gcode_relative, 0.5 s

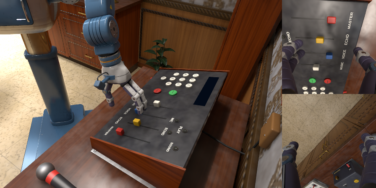R 660 -225 1114, 0 0 -100, 0 100 0, 126, tips 0 -75 146, 12 74 147, -12 74 147. L 587 375 1022, 22 23 -95, -67 -67 -32, 105, tips 0 61 146, 12 -61 147, -12 -60 147. Camera 1017 295 1444, -73 22 -65, 24 97 5

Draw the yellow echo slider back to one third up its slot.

T2 G91 G1 X-34.7 Y-36.5 Z59.8 A0.0 B-0.2 C-0.2 S105.7
